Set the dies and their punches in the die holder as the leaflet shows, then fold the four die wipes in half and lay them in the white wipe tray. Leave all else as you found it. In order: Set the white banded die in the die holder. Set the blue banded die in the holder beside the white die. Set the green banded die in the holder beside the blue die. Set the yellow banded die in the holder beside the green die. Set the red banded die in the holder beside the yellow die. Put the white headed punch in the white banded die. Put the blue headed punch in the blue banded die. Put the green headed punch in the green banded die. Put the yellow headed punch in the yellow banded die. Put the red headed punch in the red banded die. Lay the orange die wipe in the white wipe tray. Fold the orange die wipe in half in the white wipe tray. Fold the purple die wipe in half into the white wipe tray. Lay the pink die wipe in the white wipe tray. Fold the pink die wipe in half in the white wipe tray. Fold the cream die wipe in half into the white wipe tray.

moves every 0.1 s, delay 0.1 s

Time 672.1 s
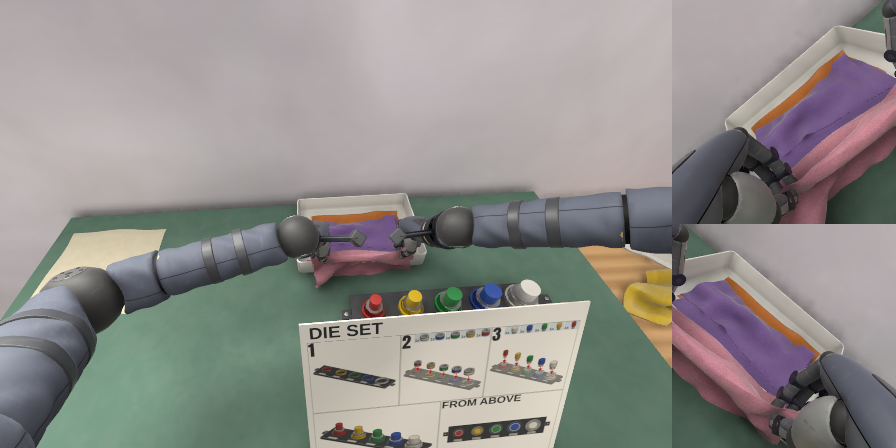C547 R542645360493600496480502598004t516538624i521557625m504558625r487558622l472559609e608554301 L494645357508600498493498400003t515461624i521443625m504443625r487444622l472442609e414593302 E500548

R500497501t500492500i500507500m500506500r500507500l500507500 L500496501t500509500i500493500m500493500r500491500l500492500
R500497501t500498500i501503500m500502500r500503500 L500497501t500502500i501497500m500499500r500495500l500496500
R500496501t501495500i501506500m500505500r500506500l501506500 L500497501t500505500i501493500m500495500r500493500l500493500
R500496501501500500500t500498500i500503500m500503500r500503500 L500496501501500500500t500502500i500497500m500497500r500497500l500496500
R500496501t500494500i500506500m500506500r500506500l500506500 L500496501t500506500i500493500m500494500r500494500l500494500
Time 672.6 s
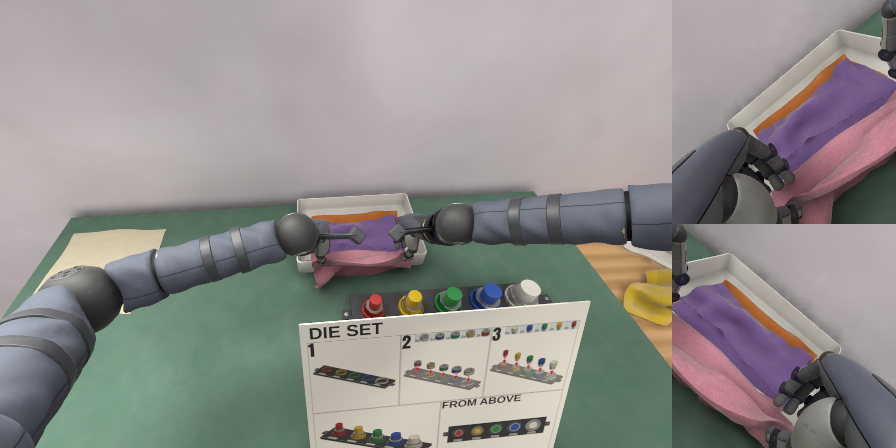C547 R542643361493600496480502598022t515528624i521565625m504565625r487566622l472568609e608553301 L494643358508600498493498400021t515472624i521435625m504435625r488434621l472432609e414592302 E500548

R500496501t500497500i500503500m500503500r500503500l500503500 L500496501t500503500i500497500m500497500r500497500l500497500
R500496501t500494500i500506500m500506500r500506500l500506500 L500496501t500506500i500494500m500494500r500494500l500494500
R500496501501500500500t500497500i500503500m500503500r500503500l500503500 L500496501501500500500t500503500i500498500m500497500r500497500l500497500
R500496501t500494500i500506500m500506500r500506500l500506500 L499496501t500507500i500494500m500494500r500494500l500494500
R500496501t500497500i500503500m500503500r500503500l500502500 L499496501t500503500i500497500m500498500r500497500l500498500
